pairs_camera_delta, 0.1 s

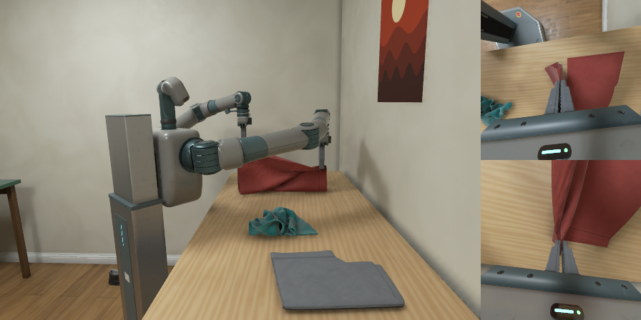R 422 33 1595, 4 98 18, 12 -19 98, 7. L 20 -66 1635, 4 98 18, 11 -18 98, 2. Base. Camera 1276, -4 -98 -18

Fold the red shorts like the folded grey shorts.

R: position x=+0 y=+0 z=+0 grip=+1 | L: position x=+0 y=-1 z=+0 grip=-2 | base forward=+0 left=+0 turn_left=+0.0
